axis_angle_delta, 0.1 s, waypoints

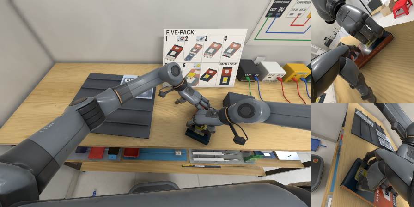R 347 -210 27, -3 0 -100, 54 84 -1, 12, tips 17 26 108, 26 65 109, 6 44 75, -13 40 67. L 468 -205 23, 7 -18 -98, 58 81 -11, 96, tips 17 28 115, 31 -122 114, 6 -121 116, -20 -122 112. Base. Head -4 53. Camera 124 -4 534, 60 -4 -80, -7 -100 0

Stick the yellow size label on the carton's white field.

right position: 0.4 -0.4 0.0; rotation: -0.76 -0.64 -0.10 0.4; gripper: 1.2; thumb: 0.0 0.0 0.0; index: 0.0 -0.1 0.0; middle: 0.0 0.0 0.0; ring: 0.0 0.0 -0.1
left position: 0.0 0.0 -0.4; rotation: 0.91 -0.42 -0.05 1.1; thumb: 0.0 0.1 0.0; index: -0.1 0.2 0.1; middle: 0.0 0.0 0.1; ring: 0.0 0.0 0.0
base: 0.1 0.0 0.0
head: 0.6 -0.1
